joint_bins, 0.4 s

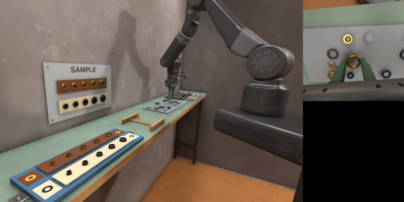R joints -8 54 83 0 43 -23, 592 10 49, 0 0 -100, -52 85 0, 33. Torso joints 494. Base. Camera -217 654 244, 83 -51 -22, -51 -86 5

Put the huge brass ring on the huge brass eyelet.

90 112 157 128 115 166 0 128 128 128 128
